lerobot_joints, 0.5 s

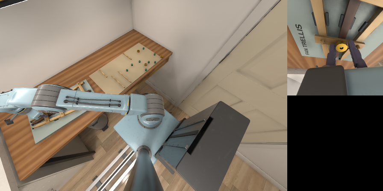R joints -45 68 -8 43 -15 82 89, 580 481 934, 0 1 -100, -96 -29 0, 31. Torso joints 580. Base. Camera -17 140 1546, 30 -32 -90, -72 -69 0
{"j1.pos": -45.2, "j2.pos": 68.4, "j3.pos": -7.7, "j4.pos": 42.7, "j5.pos": -15.5, "j6.pos": 81.9, "j7.pos": 89.4, "grip.pos": 44, "t1.pos": 580.3, "forward.pos": 0.0, "left.pos": 0.0, "turn_left.pos": 0.0}

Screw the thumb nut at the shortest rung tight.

{"j1.pos": -42.9, "j2.pos": 67.8, "j3.pos": 3.1, "j4.pos": 43.7, "j5.pos": -25.6, "j6.pos": 80.7, "j7.pos": 33.6, "grip.pos": 44, "t1.pos": 580.3, "forward.pos": 0.0, "left.pos": 0.1, "turn_left.pos": 0.0}
